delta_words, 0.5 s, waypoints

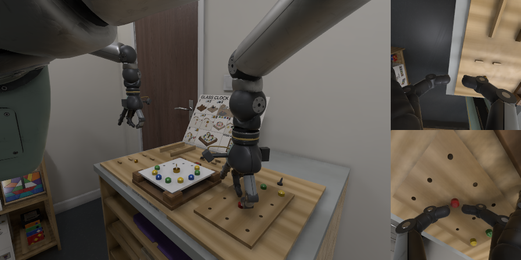R 113 265 403, 1 100 1, -10 -1 100, 18, tips 0 -19 129, 23 102 129, 0 17 131, -23 101 131. L -271 177 826, 0 100 -1, 75 -1 -66, 18, tips 0 19 129, 23 -103 129, 0 -17 130, -23 -102 129. Base. Camera 303, 0 22 98, 100 0 0

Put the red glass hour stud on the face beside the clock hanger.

R down 12 close 10t500505500i500499501m500495500r500502498 L right 0 close 1t500500500i500500500m500501500r500499499 B500500500
